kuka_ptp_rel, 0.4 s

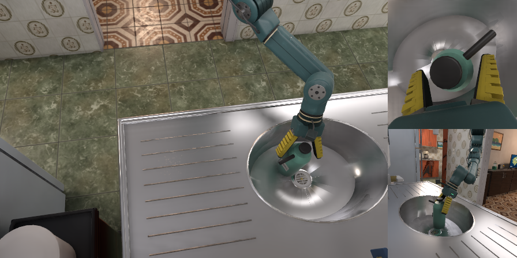R joints -21 -3 55 23 -27 -58 -119, 509 42 -27, 44 -24 -86, -48 -87 0, 91. Torso joints 361. Base. Camera 625 -429 787, -38 25 -89, 48 88 4

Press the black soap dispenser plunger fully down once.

PTP_REL {A1 -0.16, A2 -1.21, A3 1.26, A4 0.74, A5 0.19, A6 -0.79, A7 -0.27}
GRIP(91.9)
